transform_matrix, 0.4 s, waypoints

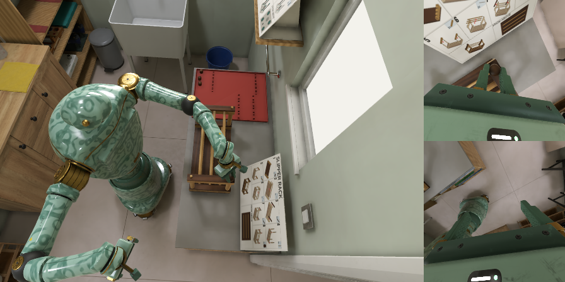R 404 -424 309, 0 0 -100, 0 -100 0, 110. L 665 21 241, 30 -16 -94, -47 -88 0, 23. Base. Camera 660 -317 1297, -12 41 -90, 94 35 3
right matrix: 1.000 0.001 -0.004 0.404 0.001 -1.000 0.003 -0.424 -0.004 -0.003 -1.000 0.309; gripper: 0.110
left matrix: 0.832 -0.467 0.301 0.665 -0.439 -0.884 -0.159 0.021 0.340 0.000 -0.940 0.241; gripper: 0.023
base: 0.000 0.000 0.000

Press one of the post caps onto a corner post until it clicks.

right matrix: 1.000 0.001 -0.002 0.404 0.001 -1.000 0.001 -0.424 -0.002 -0.001 -1.000 0.310
left matrix: 0.836 -0.459 0.299 0.665 -0.430 -0.888 -0.162 0.022 0.340 0.007 -0.940 0.245; gripper: 0.000
